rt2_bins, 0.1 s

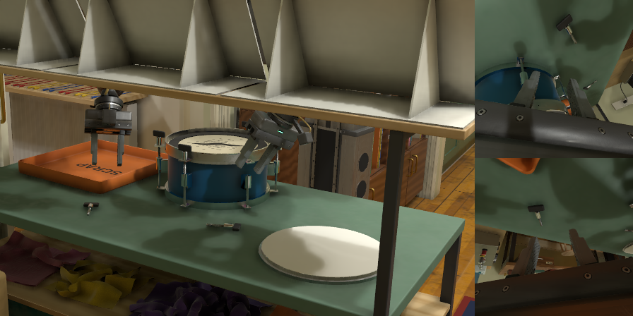R 714 -127 927, 40 40 -82, -78 62 -8, 48. L 570 193 953, 26 -43 -86, 88 -26 39, 45. Base. Camera 1731 1103 1386, -75 -61 -27, -64 77 3

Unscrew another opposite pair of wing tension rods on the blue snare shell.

0 121 128 138 124 130 133 144 119 125 140 141 120 98 151 128 128 128
